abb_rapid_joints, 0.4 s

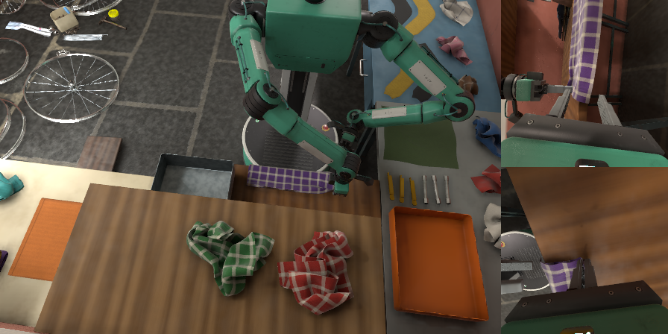R joints 93 -14 -122 66 -73 61 -14, 563 181 15, 1 0 -100, 100 -2 1, 3. L joints 58 56 -124 130 -50 -71 23, 435 184 4, 90 -32 -29, -27 10 -96, 54. Torso joints 582. Base. Camera 1162 -67 1277, -46 -7 -88, -13 99 -1
T_ROB_R: MoveAbsJ [93.3,-14.3,-121.9,65.9,-72.8,61.4,-13.9], vmax, fine, tool0;
T_ROB_R: g_MoveTo 2.9;
T_ROB_L: MoveAbsJ [58.1,55.7,-124.0,130.1,-49.8,-70.9,22.8], vmax, fine, tool0;
T_ROB_L: g_MoveTo 54.2;
Set_torso [582.1];
Set_base [0.0,0.0,0.0];

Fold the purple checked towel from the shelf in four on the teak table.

T_ROB_R: MoveAbsJ [92.9,-14.1,-121.5,66.3,-73.7,61.7,-13.4], vmax, fine, tool0;
T_ROB_R: g_MoveTo 3.4;
T_ROB_L: MoveAbsJ [57.9,55.3,-123.7,129.5,-49.6,-70.9,23.1], vmax, fine, tool0;
Set_base [-0.2,0.0,0.0];
